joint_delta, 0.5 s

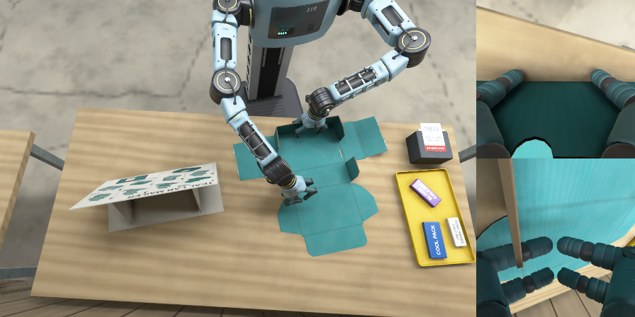R joints 85 18 -100 45 117 -50 -78, 681 -78 829, 30 47 -83, -17 88 44, 3, tips 19 -10 109, 19 9 109, -19 9 109, -19 -10 109. L joints 97 18 -111 100 92 -70 -9, 417 19 795, 2 0 -100, 0 100 0, 70, tips 19 44 130, 19 -42 129, -19 -43 129, -19 43 129. Torso joints 607. Base. Camera 839 -349 1857, -32 6 -95, 19 98 0

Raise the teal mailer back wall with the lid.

R577629464760437530655499t500501500i500500500m500500500r500500501 L486492496480505503485498t499499500i500500500m500487500r500490501 T499 B500500500
